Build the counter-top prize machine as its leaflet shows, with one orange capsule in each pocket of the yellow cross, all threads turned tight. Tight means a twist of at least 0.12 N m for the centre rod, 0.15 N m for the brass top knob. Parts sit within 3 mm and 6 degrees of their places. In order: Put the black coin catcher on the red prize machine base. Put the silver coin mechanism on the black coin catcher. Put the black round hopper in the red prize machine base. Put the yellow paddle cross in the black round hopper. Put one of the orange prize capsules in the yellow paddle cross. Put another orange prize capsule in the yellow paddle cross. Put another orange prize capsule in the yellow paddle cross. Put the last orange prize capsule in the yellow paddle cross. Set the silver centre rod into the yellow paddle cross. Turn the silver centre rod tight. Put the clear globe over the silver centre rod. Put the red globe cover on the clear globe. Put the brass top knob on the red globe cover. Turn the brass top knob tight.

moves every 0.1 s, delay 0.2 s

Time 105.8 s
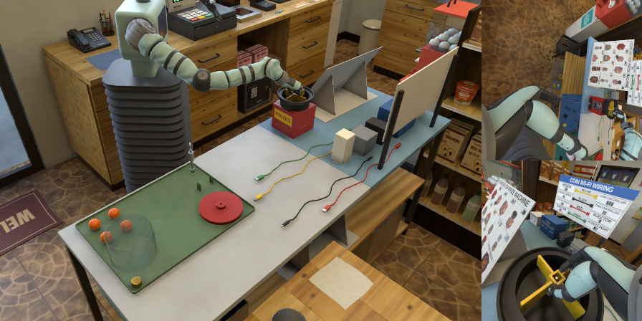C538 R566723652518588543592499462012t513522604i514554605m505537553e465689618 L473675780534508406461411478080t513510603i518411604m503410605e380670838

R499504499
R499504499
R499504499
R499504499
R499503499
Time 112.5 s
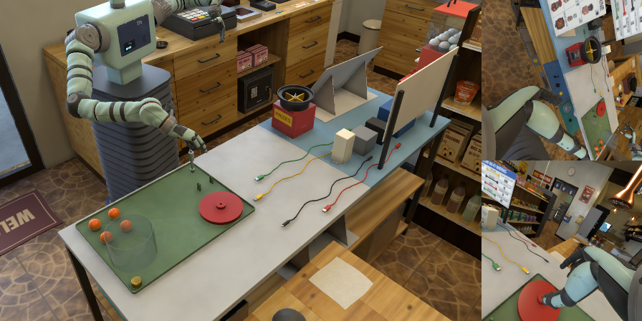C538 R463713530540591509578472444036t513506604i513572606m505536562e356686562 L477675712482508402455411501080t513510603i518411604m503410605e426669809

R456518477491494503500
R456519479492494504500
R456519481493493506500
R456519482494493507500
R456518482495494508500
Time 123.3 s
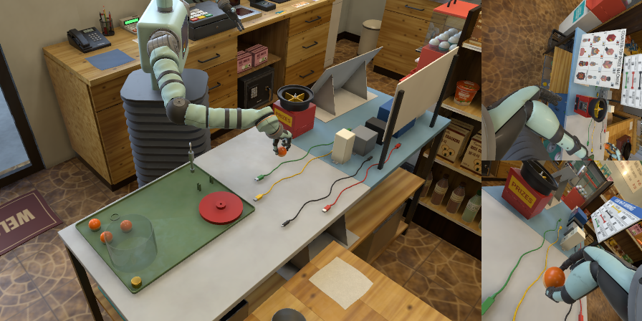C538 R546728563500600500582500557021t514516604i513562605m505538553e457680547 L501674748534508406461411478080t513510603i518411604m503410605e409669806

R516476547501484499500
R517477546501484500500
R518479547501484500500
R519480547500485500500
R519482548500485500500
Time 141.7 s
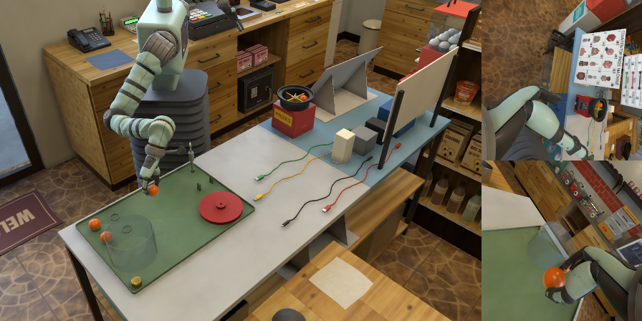C538 R435729504500600499455499411021t513516604i513561606m505537553e390706571 L501674748534508406461411478080t513510603i518411604m503410605e409669806

R542491521501481500500e509501493
R543492523501481499500e512501492
R545491525500481499500e515501491
R546491527500482499500e519502489
R546491528501482500500
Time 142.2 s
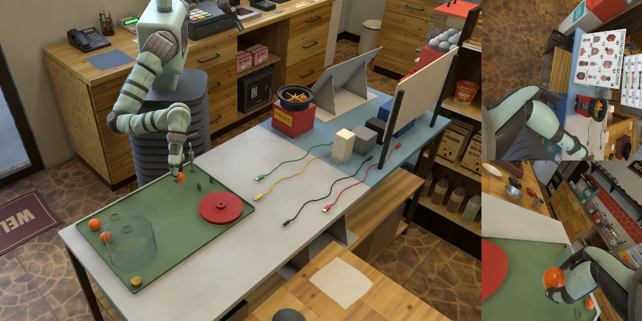C538 R457725517500600500489500401021t513516604i513561606m505537553e396706567 L501674748534508406461411478080t513510603i518411604m503410605e409669806

R546492529501482500500
R546492531501482499500
R545491532501483499500
R544491533501484500500
R543492534501484500500
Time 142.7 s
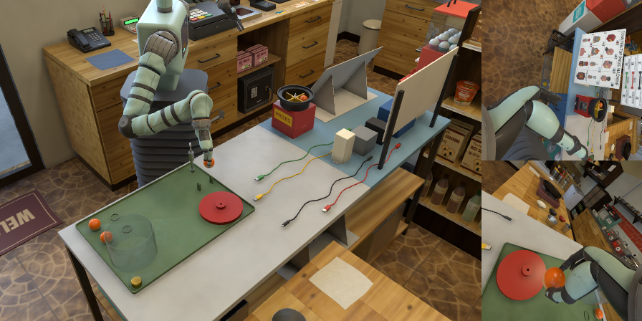C538 R481721533500600500523500403021t513516604i513561606m505537553e410707561 L501674748534508406461411478080t513510603i518411604m503410605e409669806

R542492536500485499500
R541492537501485499500
R540492538501485500500
R538492539501485500500
R537492540501485499500
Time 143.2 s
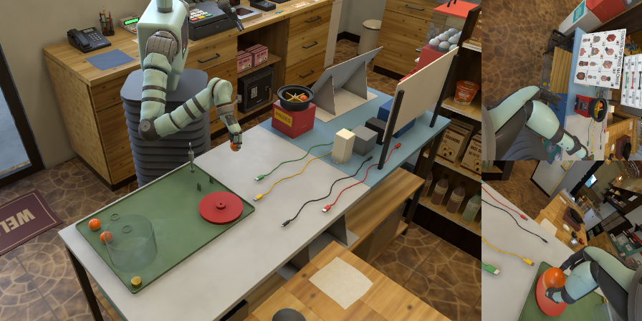C538 R504717553499600500550500413021t513516604i513561606m505537553e431707557 L501674748534508406461411478080t513510603i518411604m503410605e409669806

R536492541501486499500e541502509
R535492542501486499500e541502513
R535493542501485499500e540500514
R534493543501485500500e540499515
R532492544501485500500e539499518
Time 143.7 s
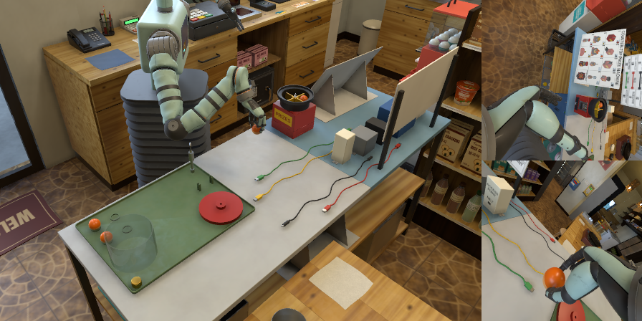C538 R524713575500600499571500430021t513516604i513561606m505537553e453707562 L501675748534508406461411478080t513510603i518411604m503410605e409669806

R531492545501485499500
R531492545501485499500
R530492545501485499500
R529493546501484499500
R528494547500484499500
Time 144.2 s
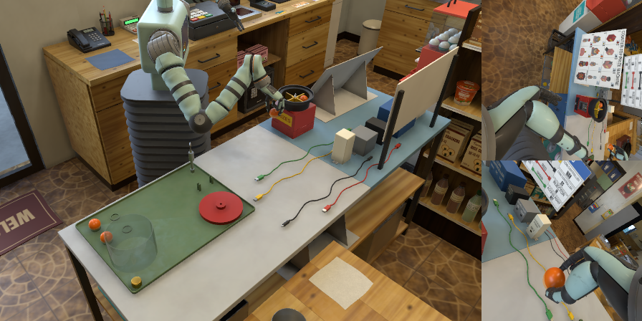C538 R541710600499600500588500453021t513516604i513561606m505537553e473705573 L502675748534508406461411478080t513510603i518411604m503410605e409669806

R528494547500484499500
R527494547501484499500
R526496546501484499500
R525500545501484499500
R523503542501485499500
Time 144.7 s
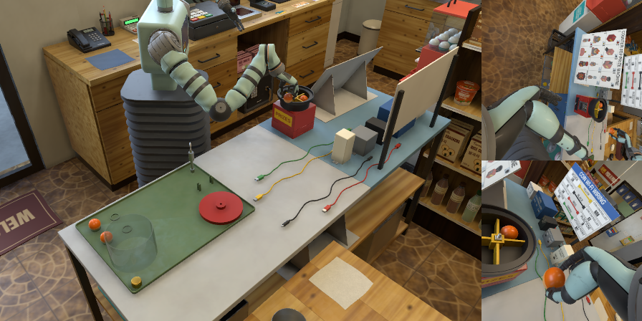C538 R557708626499600499598501481021t513516604i513561606m505537553e489700587 L502675748534508406461411478080t513510603i518411604m503410605e409669806

R516508530501489499500
R508510516501494499500
R503506506501497499500
R500502500
hold
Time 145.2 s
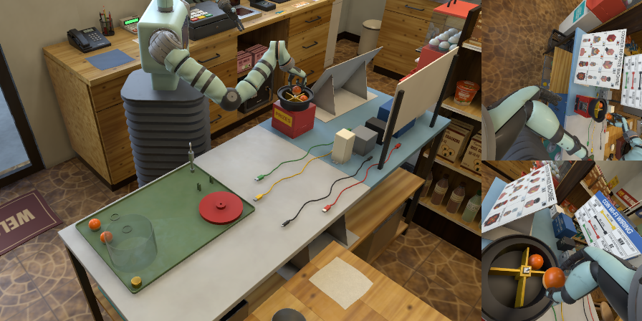C538 R566712643499600499600501501021t513516604i513561606m505537553e494697594 L502675748534508406461411478080t513510603i518411604m503410605e409669806

hold
hold
hold
R498498499
R497498498
R497498498
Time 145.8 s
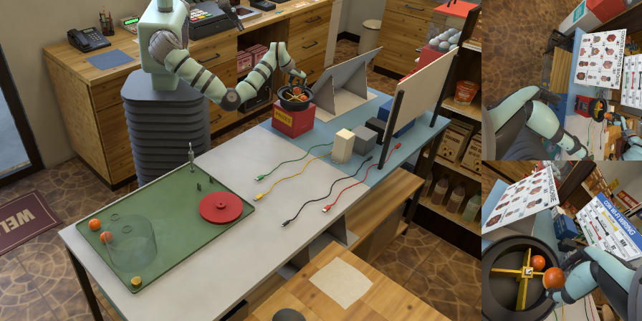C538 R566712643500600500600500501021t513516604i513561606m505537553e493697594 L502675748534508406461411478080t513510603i518411604m503410605e409669806

hold
hold
hold
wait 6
R499503499
R499508499501500500500
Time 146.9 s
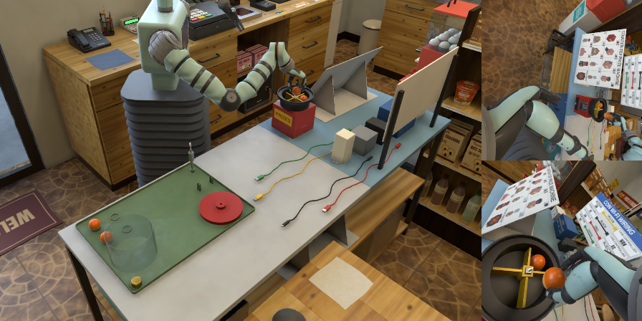C538 R565712642500600500600500501021t513516604i513561606m505537553e493698594 L502675748534508406461411478080t513510603i518411604m503410605e409669806

R499513499
R499518498
R499520498
R499520499
R499517499
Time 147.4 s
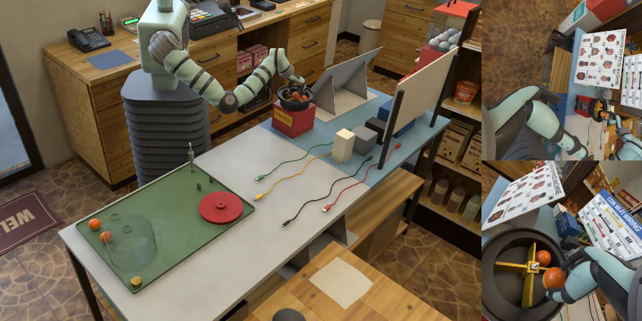C538 R565721642500600500600500501021t513516604i513561606m505537553e490701593 L502675748534508406461411478080t513510603i518411604m503410605e409669806

R499513499
R499508499
R499504499
hold
hold
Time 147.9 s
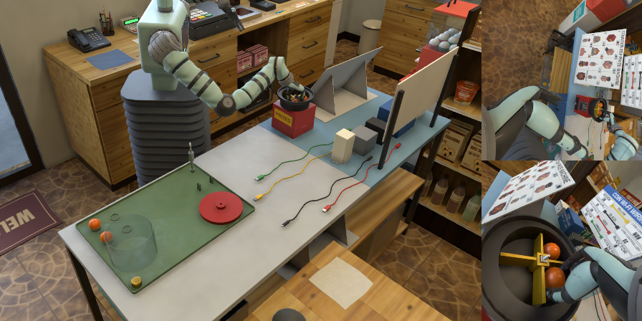C538 R565728642500600500600500501021t513515604i513561606m505537553e489703593 L502675748534508406461411478080t513510603i518411604m503410605e409669806

Rt501506499i500494499
Rt500502500i500498500
Rt500499500i500501500
Rt500499500i500501500
Rt500498500i500502500
Rt500497500i500503500
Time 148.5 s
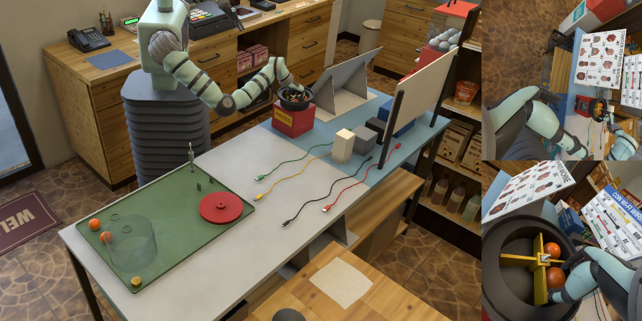C538 R565728642500600500600500501023t513514605i513563606m505537553e489703593 L502675748534508406461411478080t513510603i518411604m503410605e409669806

Rt500496500i500504500
Rt500496500
Rt500496500i501504500
Rt500495500i501504500
Ri501505500
Rt501494500
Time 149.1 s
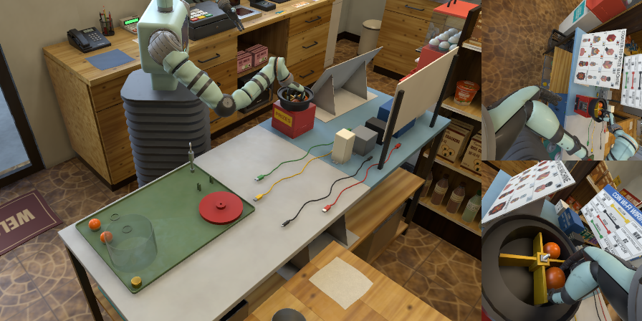C538 R565728642500600500600500501025t513513605i513564606m505537553e489703593 L502675748534508406461411478080t513510603i518411604m503410605e409669806

Ri501505500
Rt500493500i500506500
hold
Rt500492500
Ri500506500
Ri501507500
Rt501492499
R499498500
R499493501t501491499
R498485501501499500500
R498471501t499496500i499503499m500499509
R498461498501500499500t500503501i500497500
